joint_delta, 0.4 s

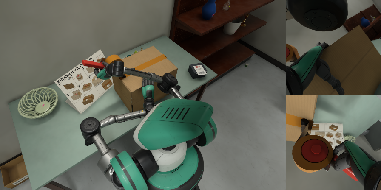R joints 101 9 -55 87 44 -94 -97, 614 29 424, 99 -11 -10, -4 47 -88, 12, tips 19 30 125, 22 55 124, 10 59 126, -14 56 121, -26 54 108. L joints 97 10 -98 116 -1 -71 94, 455 -206 219, 61 -41 -68, -56 38 -73, 96, tips 15 36 106, 20 -131 106, 3 -132 107, -12 -131 104, -31 -125 84. Torso joints 215. Base. Camera -108 245 1104, 49 -34 -80, -56 -83 1

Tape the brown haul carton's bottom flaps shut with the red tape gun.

R674421330305631423344488t506537483i499492497m494481489r501494497l499500500 L498496497493507509499500t500500500i501504503m502505503r500500500l500498498 T499 B500500500
